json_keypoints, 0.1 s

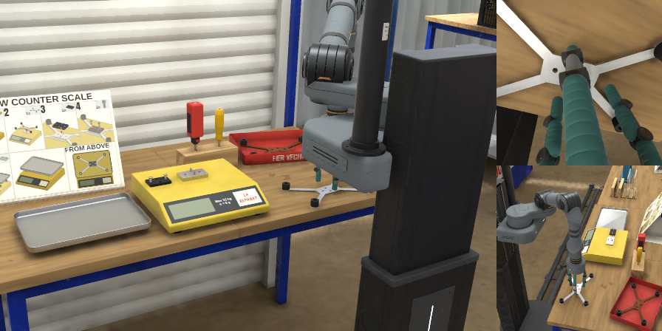R 409 -129 33, -1 -1 -100, 91 -42 0, 70. Base. Camera -965 957 768, 80 -46 -37, -49 -87 3
{"arm": {"points": [410.3, -128.2, 153.5, 368.4, -110.0, 33.6, 450.5, -147.9, 33.3]}, "base": [0.0, 0.0, 0.000]}

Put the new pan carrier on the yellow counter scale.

{"arm": {"points": [410.2, -128.0, 148.5, 368.4, -110.0, 28.6, 450.5, -147.9, 28.4]}}
